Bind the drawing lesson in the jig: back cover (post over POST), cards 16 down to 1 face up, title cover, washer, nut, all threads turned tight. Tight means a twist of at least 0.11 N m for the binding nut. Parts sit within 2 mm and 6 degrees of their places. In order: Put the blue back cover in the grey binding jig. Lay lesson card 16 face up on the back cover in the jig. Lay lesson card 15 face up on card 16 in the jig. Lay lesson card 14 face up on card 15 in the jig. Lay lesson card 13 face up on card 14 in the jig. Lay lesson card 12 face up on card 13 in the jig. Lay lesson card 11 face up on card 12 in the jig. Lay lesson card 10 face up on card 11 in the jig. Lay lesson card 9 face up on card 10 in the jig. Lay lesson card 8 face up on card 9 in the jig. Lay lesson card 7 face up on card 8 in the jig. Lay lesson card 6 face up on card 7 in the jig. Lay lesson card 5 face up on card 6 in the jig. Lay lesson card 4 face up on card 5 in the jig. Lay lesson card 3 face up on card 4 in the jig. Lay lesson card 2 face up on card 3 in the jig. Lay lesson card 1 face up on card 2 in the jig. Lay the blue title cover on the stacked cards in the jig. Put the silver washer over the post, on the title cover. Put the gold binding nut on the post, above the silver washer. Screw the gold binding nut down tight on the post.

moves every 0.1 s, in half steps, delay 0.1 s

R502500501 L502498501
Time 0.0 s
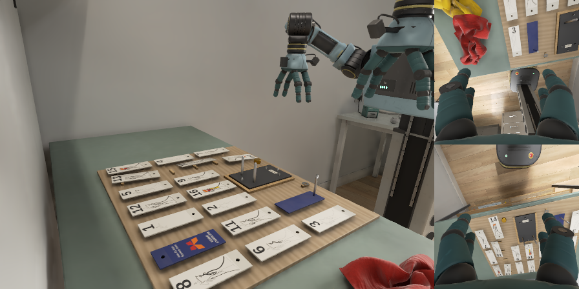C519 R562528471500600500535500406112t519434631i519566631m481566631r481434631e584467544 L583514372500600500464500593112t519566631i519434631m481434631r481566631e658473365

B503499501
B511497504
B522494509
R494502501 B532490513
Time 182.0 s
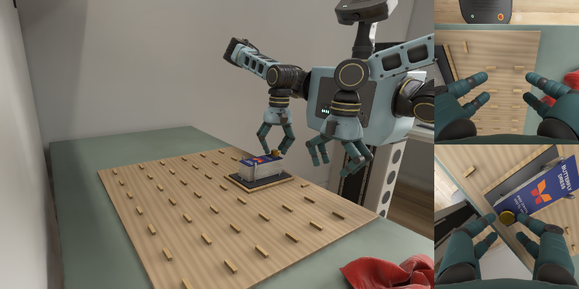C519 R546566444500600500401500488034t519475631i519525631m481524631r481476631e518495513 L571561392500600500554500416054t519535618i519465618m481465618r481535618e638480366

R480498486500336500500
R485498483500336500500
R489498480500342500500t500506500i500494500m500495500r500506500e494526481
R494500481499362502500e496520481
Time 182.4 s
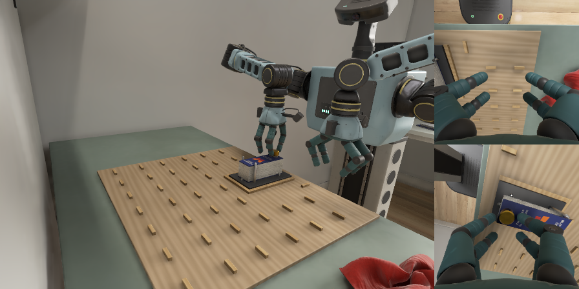C519 R542566442500600500445500416034t519475631i519525631m481524631r481476631e516500513 L571561392500600500554500416054t519535618i519465618m481465618r481535618e638480366

R499498484499390502500t500506500i500494500m500495500e499512484
R502500489500428500500t500506500i500494500m500495500r500506500e498510489
R503500495500460500500i500499500m500495500e500504493
R501500498t500502499i500497499m500498500r500502499
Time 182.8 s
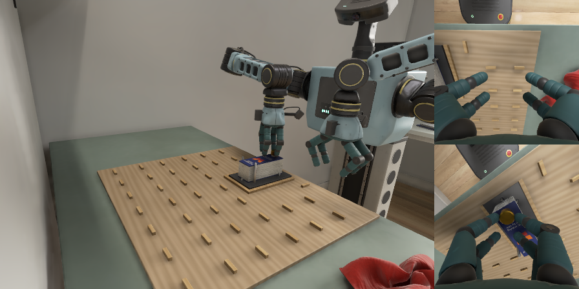C519 R541566439500600500507500400022t519482632i519520632m481519631r481482631e516502511 L571561391500600500554500416054t519535618i519465618m481465618r481535618e638480366

R502502501500498500500t500505498i500491497m500495498r500505498
R499500504500524500500t500508496i500486495m500491496r500510496
R500500510500552500500
R503500517499590502500t500509497i500486495m500493497r500507497
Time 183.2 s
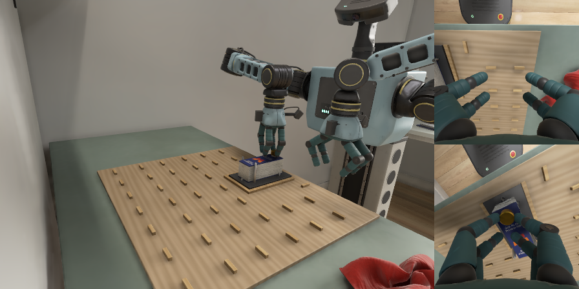C519 R541566439500600500511500401020t519483631i519519631m481513630r481488630e516502510 L571561392500600500554500416054t519535618i519465618m481465618r481535618e638480366

R507498522499624502500e503482517
R510498524500646500500m500498500e506476516
R516498523500656500500e507472515
R518500520500660500500e508474510
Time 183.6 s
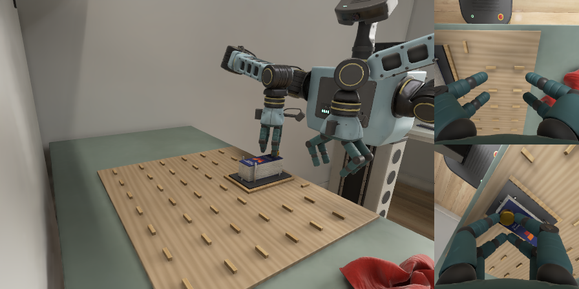C519 R542566441500600500457500410019t519483631i519518631m481508627r481494627e516500512 L571561392500600500554500416054t519535618i519465618m481465618r481535618e638480366

R523498516500662500500e511470505
R525498510498664499500e513470499
R527498507498664499500e515468493
R526500501500664500500e516466487
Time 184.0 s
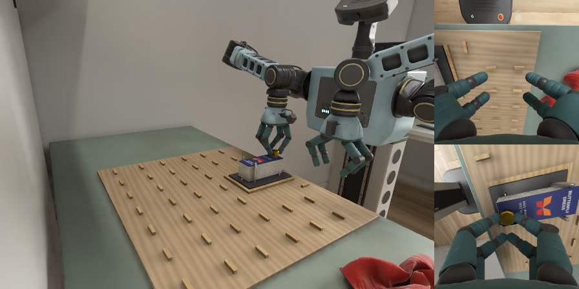C519 R545566444500600500404500473019t519483631i519518631m481508628r481494627e518496513 L571561392500600500554500416054t519535618i519465618m481465618r481535618e638480366

R525498495500662500500e521464480
R522500489500662500500e521464476
R520498485500664500500e525464474
R515498481500664500500e527464472
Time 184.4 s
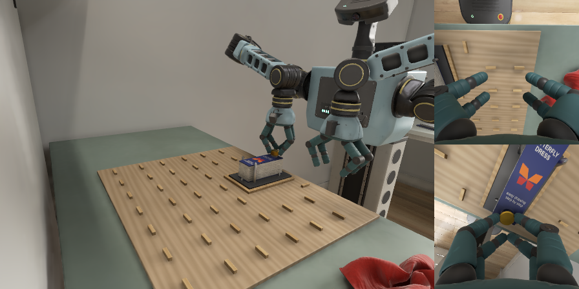C519 R549566443500600500418500557019t519483631i519518631m481508628r481494627e521490511 L571561391500600500554500416054t519535618i519465618m481465618r481535618e638480366

R510498478500664500500e529462472
R504498476500662500500
R499500477499662502500
R493498478499662502500
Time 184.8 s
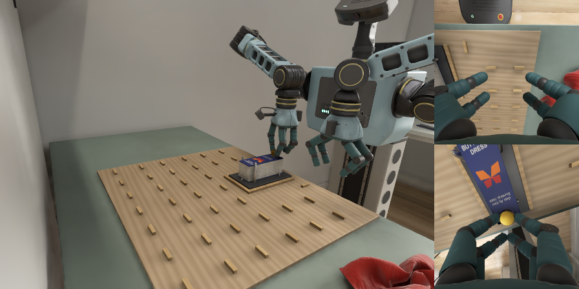C519 R551566440500600501490499600019t519483631i519518631m481508628r481494627e525484506 L571561391500600500554500416054t519535618i519465618m481465618r481535618e638480366

R489500480499664502500e536464476
R484500484500664500500e536462479
R480498486500664500500e540462481
R477498491500662500500
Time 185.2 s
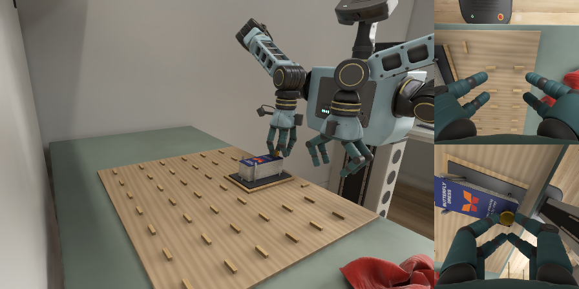C519 R549566436500600500570500572019t519483631i519518631m481508628r481494627e531479503 L571561391500600500554500416054t519535618i519465618m481465618r481535618e638480366

R475498497499662502500
R474498502499662502500
R475498507499658502500
R480498511500638500500
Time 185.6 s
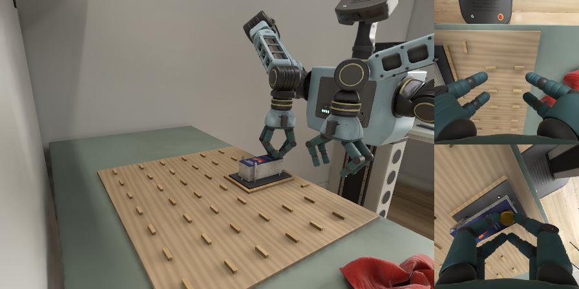C519 R546566435500600500600500493019t519483631i519518631m481508628r481494627e537473501 L571561391500600500554500416054t519535618i519465618m481465618r481535618e638480366

R485498511500612500500
R492498509500572500500
R495498507
R499498504500516500500
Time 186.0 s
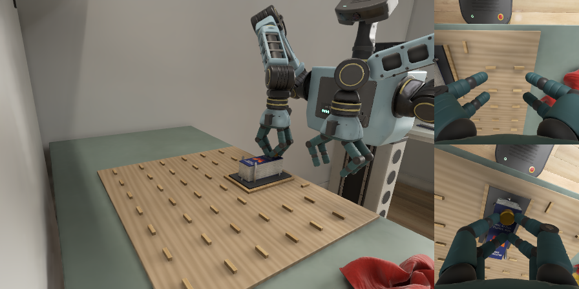C519 R543566436500600500575500434019t519483631i519518631m481508628r481494627e542469500 L571561391500600500554500416054t519535618i519465618m481465618r481535618e638480366

hold
hold
hold
R501500503t500506499i500490497r500501500
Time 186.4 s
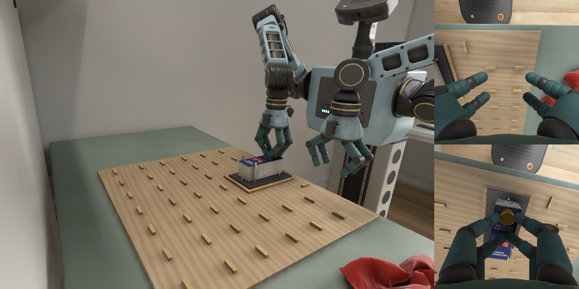C519 R543566436500600500570500428019t519483631i519518631m481508628r481494627e543469500 L571561391500600500554500416054t519535618i519465618m481465618r481535618e638480366

R502502501500496500500t500502499i500497499m500499500
R504502498500476500500t500499500i500501500m500501500r500499500
R508502496500448500500t500497500i500503500m500503500r500497500
R513500492500410500500t500495500i500505500m500506500r500495500
R520500492500376500500t500492500i500507500m500512502r500487502
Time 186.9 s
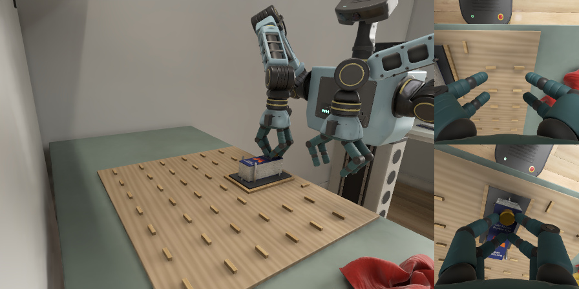C519 R543567436500600500580500440024t519481631i519521631m481509628r481492628e542469500 L571561391500600500554500416054t519535618i519465618m481465618r481535618e638480366

R523498494500354500500t500495500i500504500m500512503r500487503
R524498500500344500500t500498500i500501500m500510503r500489503
R525498505500340500500r500493502
R525498510498338499500m500504501e462534513
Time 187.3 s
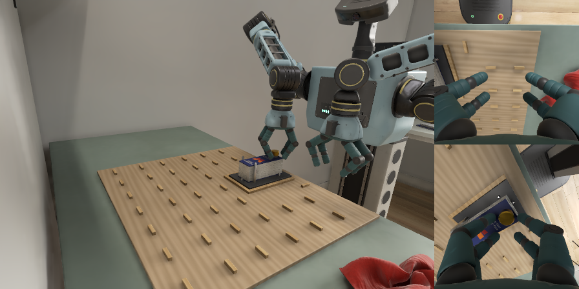C519 R546567435500600501599500512034t519475631i519525631m481521631r481479630e536474500 L571561391500600500554500416054t519535618i519465618m481465618r481535618e638480366

R523498516498338499500m500502500
R521498519498338499500r500498500
R516498523500338500500
R510498524500338500500
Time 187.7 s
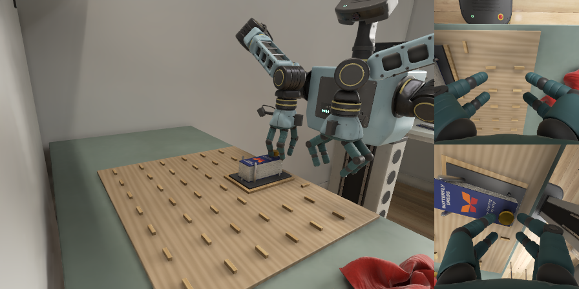C519 R550566437500600500555500583033t519475631i519525631m481524631r481476631e530480503 L571561391500600500554500416054t519535618i519465618m481465618r481535618e638480366

R503498527500338500500e467538526
R501498527500338500500e471536528
R495500528500338500500e472536530
R490498525500338500500e472538530
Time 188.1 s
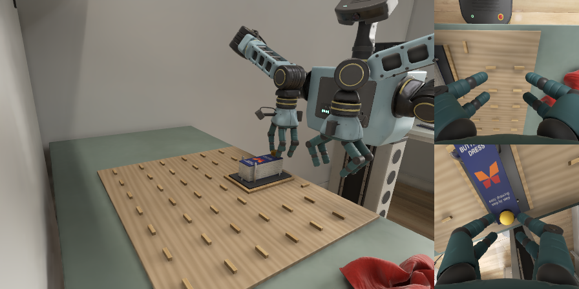C519 R550566440500600500472500596033t519475631i519525631m481524631r481475631e525485507 L571561391500600500554500416054t519535618i519465618m481465618r481535618e638480366

R484498520500338500500e473538528
R480498518500338500500e476538525
R478500514500338500500e478538521
R475500507500338500500e480536518
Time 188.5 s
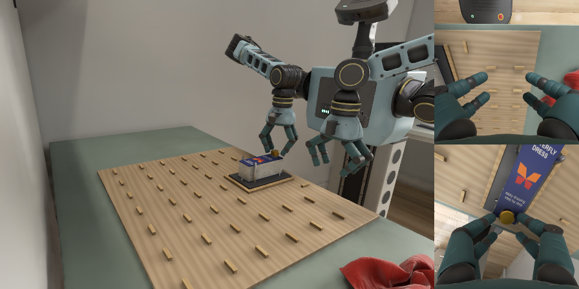C519 R548566443500600500409500541033t519475631i519525631m481524631r481475631e520491511 L571561391500600500554500416054t519535618i519465618m481465618r481535618e638480366

R474500502500338500500e483536510
R476498496500338500500e485534504
R478498490500338500500e487530501
R480498486500336500500e490528493
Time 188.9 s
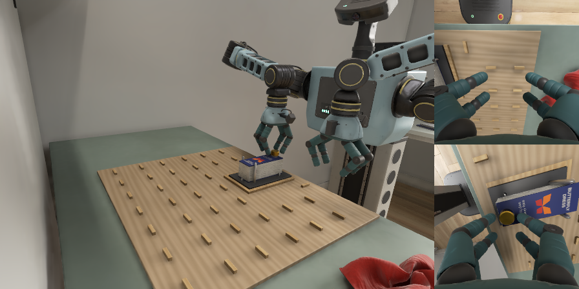C519 R544566443500600500410500457033t519475631i519525631m481524631r481475631e518497514 L571561392500600500554500416054t519535618i519465618m481465618r481535618e638480366

R485500483500336500500e492528487
R489498480500340500500t500505500i500494500m500495500r500506500e493524485
R495498482499362502500r500510500
R499498484499390502500t500505500i500494500m500495500r500505500
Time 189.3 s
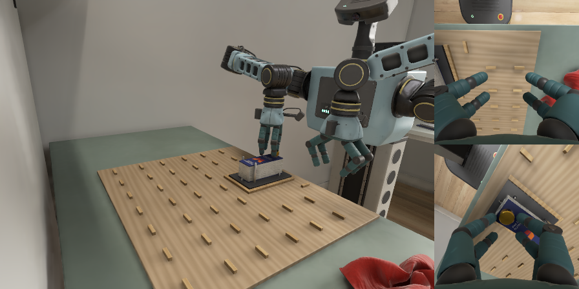C519 R542566441500600500474500403028t519478631i519522632m481522631r481478631e516501512 L571561392500600500554500416054t519535618i519465618m481465618r481535618e638480366

R501500491500428500500t500505500i500494500m500495500r500505500
Rt500505500i500499499m500495500r500503500
Rt500503499i500494498m500496499r500505499
R502502501500498500500t500505498i500488496m500492497r500509497
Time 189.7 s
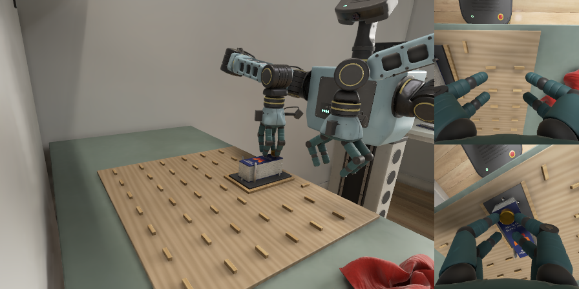C519 R541566439500600500513500401022t519482632i519520632m481516631r481484631e516503510 L571561391500600500554500416054t519535618i519465618m481465618r481535618e638480366

R501502506499522502500t500506497i500486495m500491496r500510496
R500500510499550502500t500508497i500485495m500491496r500509496
R503498517500590500500m500494498r500506498
R505498521500624500500m500497499r500503499e504480515
